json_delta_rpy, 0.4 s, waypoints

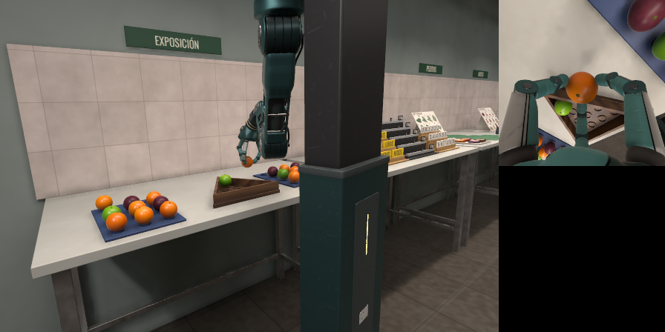R 481 -228 113, 14 4 -99, -99 0 -14, 48, tips 0 -32 152, 28 16 152, -28 16 152. Base. Camera -437 603 323, 72 -66 -19, -68 -73 -4

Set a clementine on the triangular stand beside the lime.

{"arm": {"position": {"x": -43.0, "y": 118.3, "z": 3.9}, "rotation": {"roll": 2.3, "pitch": -6.8, "yaw": 2.0}, "grip": 0.23, "thumb": {"thumb_x": 0.0, "thumb_y": 7.0, "thumb_z": -2.1}, "index": {"index_x": -10.0, "index_y": -5.6, "index_z": -3.3}, "middle": {"middle_x": 10.0, "middle_y": -5.6, "middle_z": -3.5}}}
